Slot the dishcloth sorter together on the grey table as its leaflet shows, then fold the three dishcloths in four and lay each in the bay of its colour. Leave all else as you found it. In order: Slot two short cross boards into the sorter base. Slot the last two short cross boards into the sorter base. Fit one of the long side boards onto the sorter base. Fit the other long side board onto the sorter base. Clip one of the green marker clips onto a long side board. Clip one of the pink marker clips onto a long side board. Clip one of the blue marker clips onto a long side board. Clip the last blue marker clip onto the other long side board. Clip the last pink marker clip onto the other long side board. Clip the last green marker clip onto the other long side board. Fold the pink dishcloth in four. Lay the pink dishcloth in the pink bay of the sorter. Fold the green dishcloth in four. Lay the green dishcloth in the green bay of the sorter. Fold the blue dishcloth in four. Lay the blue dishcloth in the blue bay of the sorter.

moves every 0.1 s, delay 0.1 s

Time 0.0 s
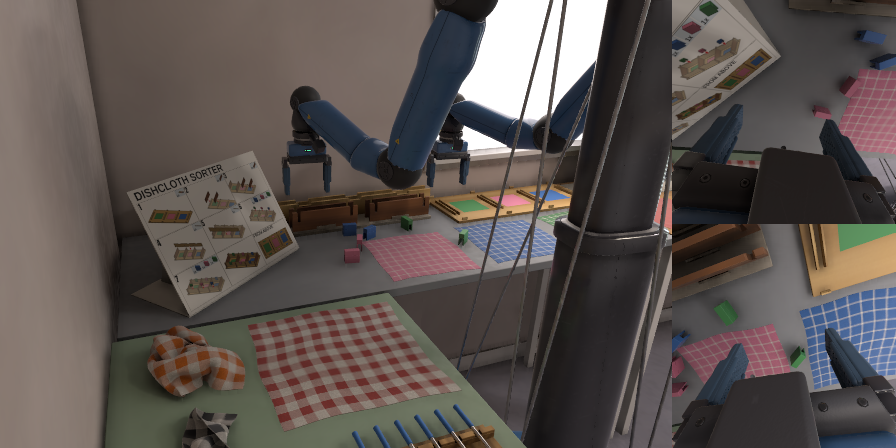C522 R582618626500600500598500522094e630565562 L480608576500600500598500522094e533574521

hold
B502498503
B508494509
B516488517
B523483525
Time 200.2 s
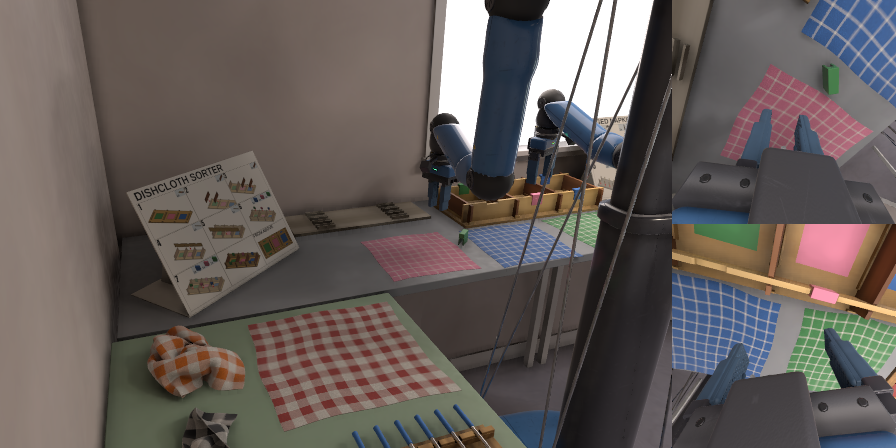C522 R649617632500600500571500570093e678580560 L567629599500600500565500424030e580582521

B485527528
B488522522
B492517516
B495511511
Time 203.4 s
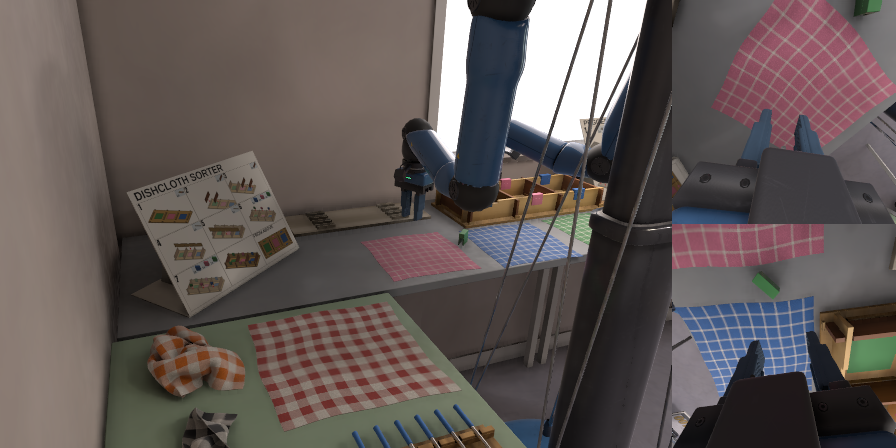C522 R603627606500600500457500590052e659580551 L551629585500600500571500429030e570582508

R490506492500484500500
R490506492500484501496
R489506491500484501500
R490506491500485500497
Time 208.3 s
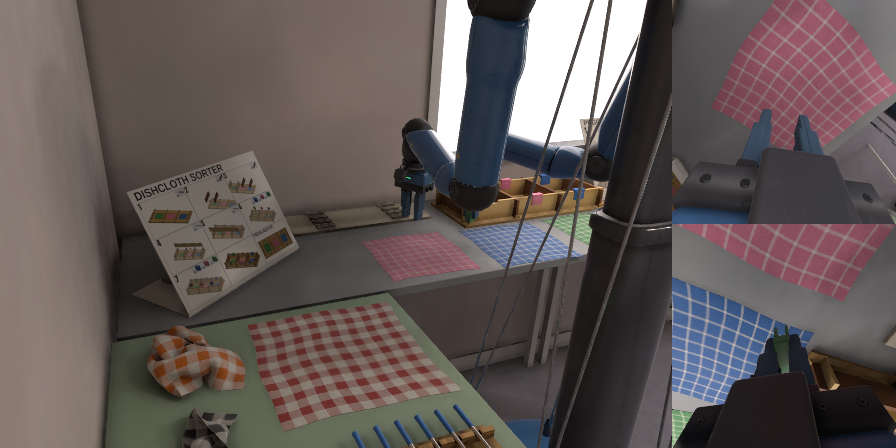C522 R601635609500600500429500570015e657580552 L551629585500600500571500429030e570582508

R518494524500514500500
R517494523500514500500
R517493523500515499500
R518493523500515499500
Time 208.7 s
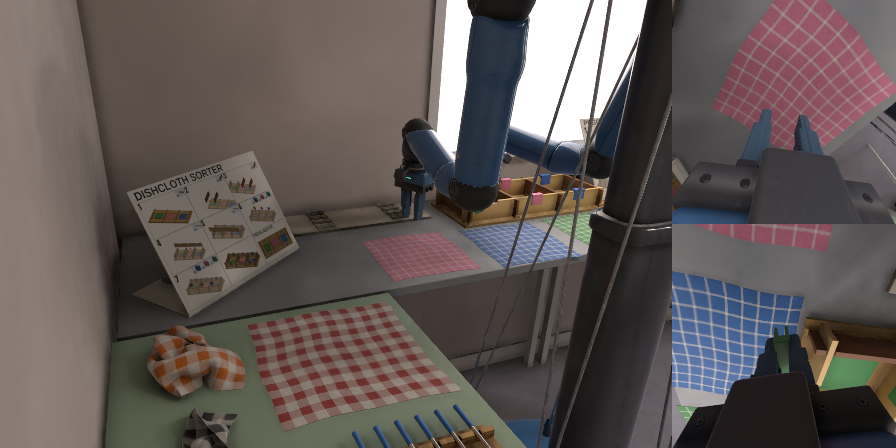C522 R608632620500600500446500584015e658579556 L551629585500600500571501429030e570582508

R518493523500514500500
R518494523500514500500
R518495525500513499500
R519497526501511499500
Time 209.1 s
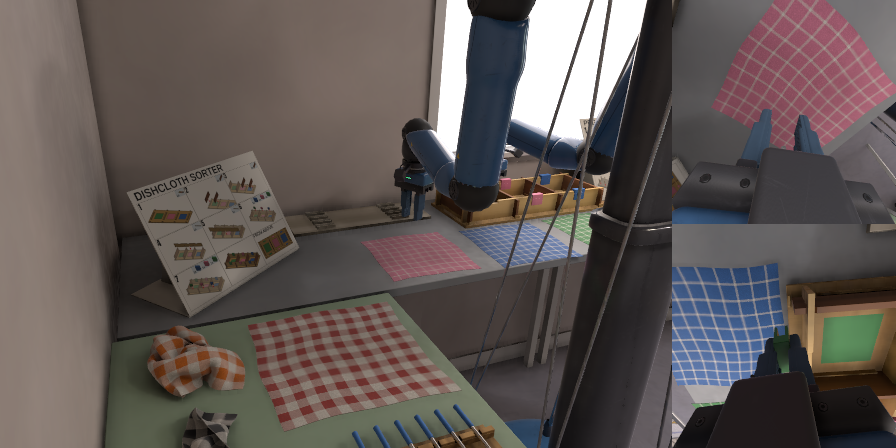C522 R616630629500600499463501593015e658578562 L551629585500600500571501429030e570582508

R517500523501507500500
R514502519
R510502513
R506501508
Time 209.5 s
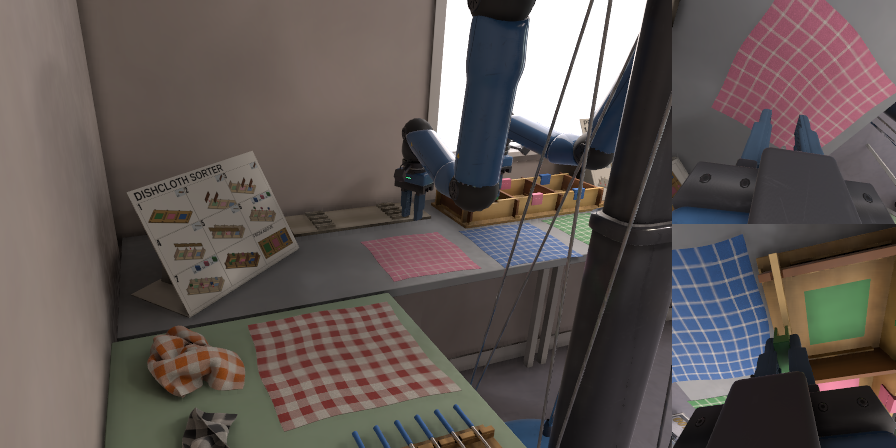C522 R622631638500600500468500595015e659576566 L551629585500600500571500429030e570582508

R503500504
R501500501
hold
hold
hold
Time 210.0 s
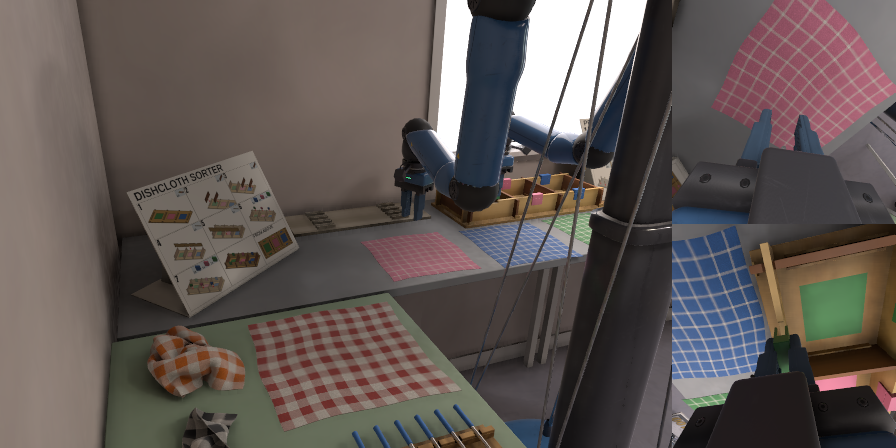C522 R623631638500600500468500595015e659576567 L551629585500600500571500429030e570582508

hold
R500500500
R500502500
R500503500
R500504500
R500505499
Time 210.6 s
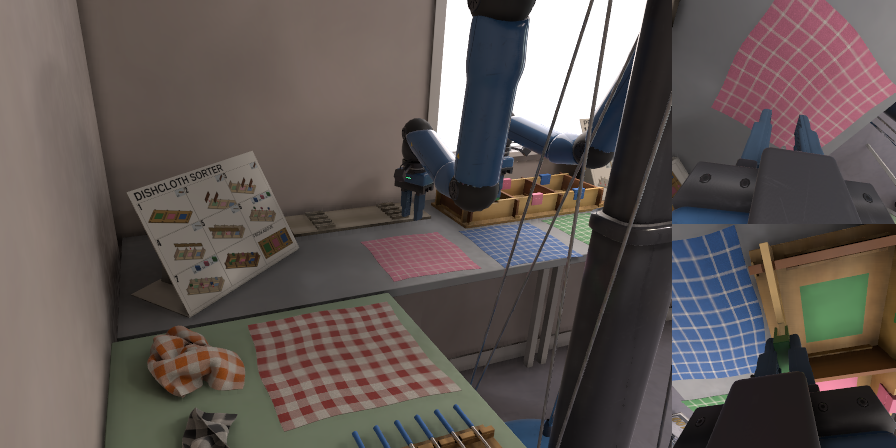C522 R623632638500600500468500595015e659576567 L551629585500600500571500429030e570582508

R500505499
R500505500
R500505500
R500505500
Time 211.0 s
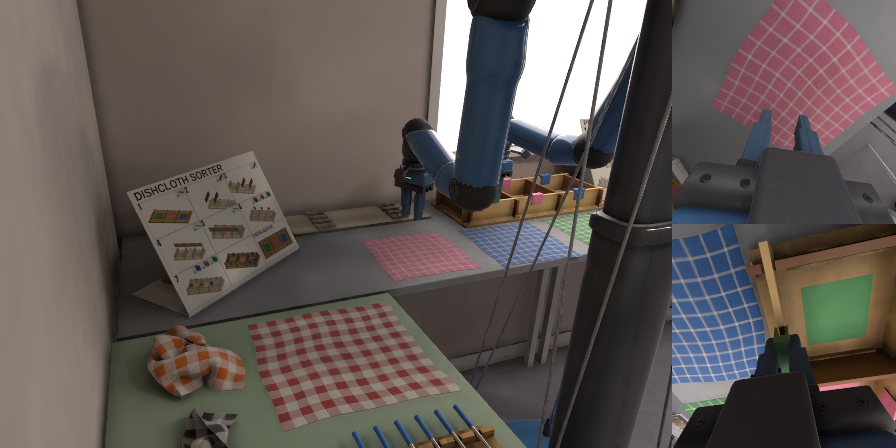C522 R623635638500600500468500595015e659576567 L551629585500600500571500429030e570582508

R501505500
R500505500
R500505500
R500505500500499500500
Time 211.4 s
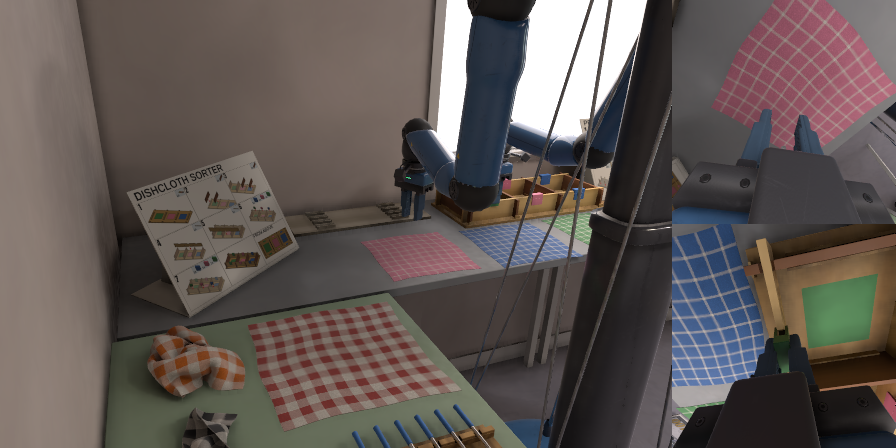C522 R623637638500600500468500595015e659576567 L551629585500600500571500429030e570582508

R500505500
R500505500
R500505500
R500505499
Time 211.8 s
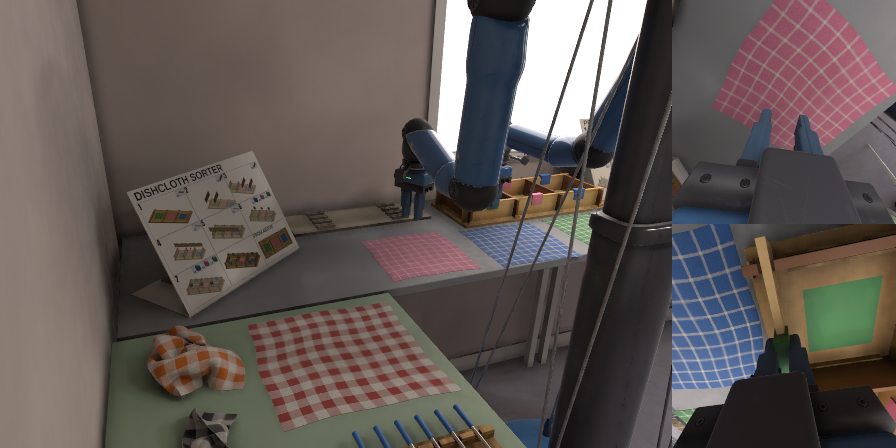C522 R623640638500600500468500595015e658576567 L551629585500600500571500429030e570582508

R500505499
R500504500
R500505500
hold
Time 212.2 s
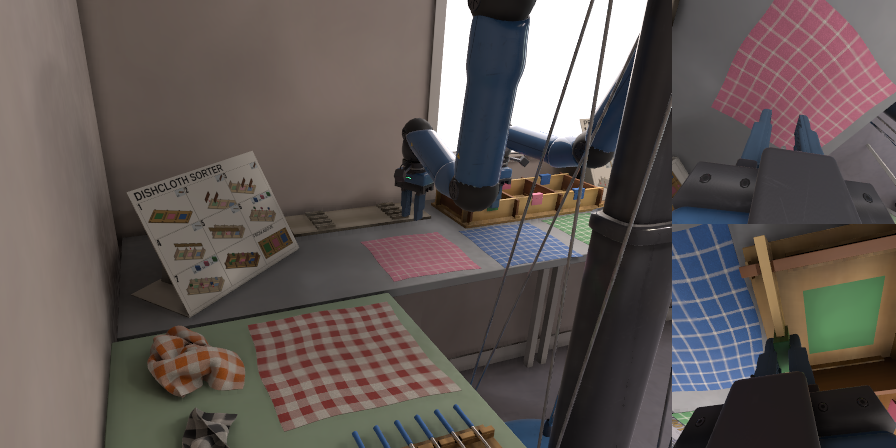C522 R623640638500600500468500595015e658576567 L551629585500600501571501429030e570582508

R501506499
hold
R500501501
R500501500
